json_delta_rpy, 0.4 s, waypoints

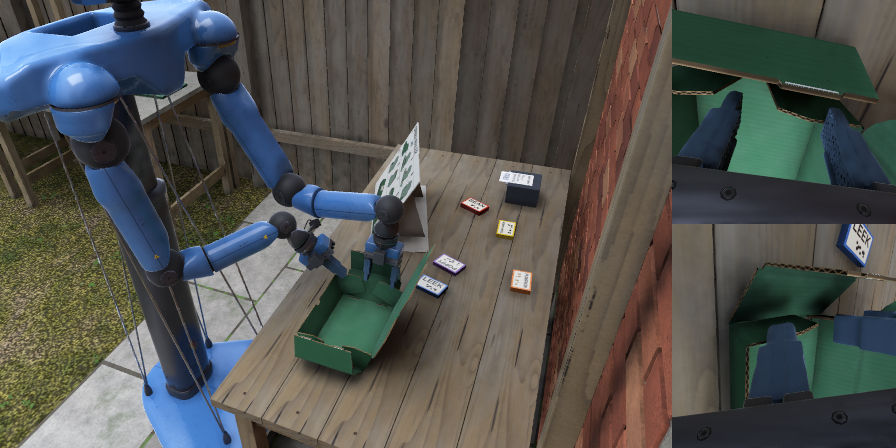R 460 125 88, 65 24 -72, 68 24 69, 0. L 575 131 93, -7 -8 -99, 100 0 -7, 66. Base. Camera 954 -925 1057, -36 74 -57, 91 41 -4

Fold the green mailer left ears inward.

{"right": {"position": {"x": 11.3, "y": -1.2, "z": -5.1}, "rotation": {"roll": -0.4, "pitch": 0.1, "yaw": -0.1}}, "left": {"position": {"x": -25.4, "y": -0.6, "z": -14.6}, "rotation": {"roll": -0.3, "pitch": -2.0, "yaw": 0.4}, "grip": 0.64}, "base": {"forward": 0.1, "left": 0.2, "turn_left": 0.0}}
